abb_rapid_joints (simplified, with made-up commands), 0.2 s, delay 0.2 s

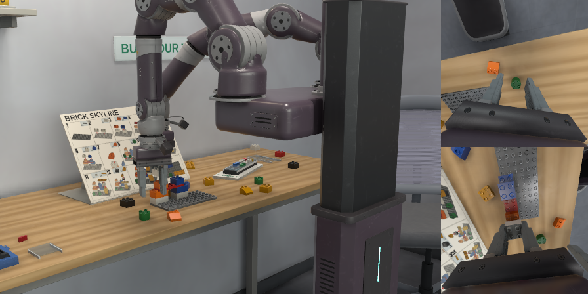R joints -35 64 22 53 0 40 -56, 479 102 888, 0 1 -100, -100 0 0, 31. L joints 6 36 46 98 -13 0 -15, 353 219 872, 1 0 -100, 37 93 0, 47. Torso joints 826. Base. Camera -775 1046 1261, 71 -68 -19, -69 -72 -1
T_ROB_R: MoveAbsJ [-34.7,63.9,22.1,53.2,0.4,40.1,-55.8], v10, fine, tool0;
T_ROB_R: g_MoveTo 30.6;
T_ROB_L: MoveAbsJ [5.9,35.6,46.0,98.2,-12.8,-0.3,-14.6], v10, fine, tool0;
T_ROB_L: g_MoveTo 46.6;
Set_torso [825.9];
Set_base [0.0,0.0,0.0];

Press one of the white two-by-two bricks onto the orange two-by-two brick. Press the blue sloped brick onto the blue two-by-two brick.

T_ROB_R: MoveAbsJ [-33.8,65.1,22.2,52.6,0.7,39.6,-55.9], v40, fine, tool0;
T_ROB_R: g_MoveTo 0.0;
Set_base [-0.1,0.1,0.0];
